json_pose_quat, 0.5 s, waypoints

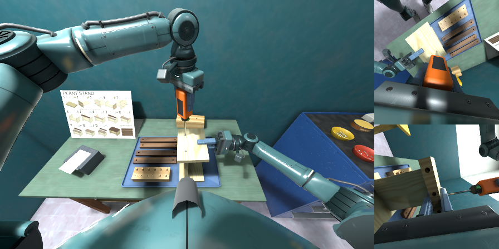R 420 -54 216, -3 100 -2, -1 2 100, 18. L 458 8 393, 2 -1 -100, 69 72 1, 42. Base. Head 0 45. Camera 108 0 644, 71 0 -71, 0 -100 0
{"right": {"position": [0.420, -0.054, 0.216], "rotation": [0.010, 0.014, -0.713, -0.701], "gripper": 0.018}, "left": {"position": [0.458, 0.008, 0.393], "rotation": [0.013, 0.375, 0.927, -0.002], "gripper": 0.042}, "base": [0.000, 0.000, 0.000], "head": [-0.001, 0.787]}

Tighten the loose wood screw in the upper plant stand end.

{"right": {"position": [0.420, -0.054, 0.212], "rotation": [0.010, 0.018, -0.723, -0.690], "gripper": 0.000}, "left": {"position": [0.459, 0.008, 0.375], "rotation": [0.009, 0.381, 0.925, -0.004], "gripper": 0.032}}
